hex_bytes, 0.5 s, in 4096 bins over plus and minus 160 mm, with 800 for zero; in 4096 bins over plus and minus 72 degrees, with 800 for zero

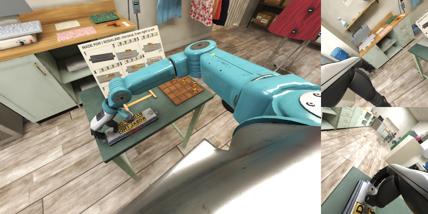R -221 478 233, 1 100 1, -92 1 -40, 35, tips 15 22 124, 24 72 126, 7 71 125. L -551 101 59, 0 100 0, 61 0 -79, 96, tips 15 12 123, 21 -106 124, 4 -106 125. Base. Head -38 52. Camera 520, 0 79 62, 100 0 0

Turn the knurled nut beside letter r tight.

7FB8008007FE7FB29DA40800800800800800800800800800800800800800800800000800800800800800800800800800800800800800800
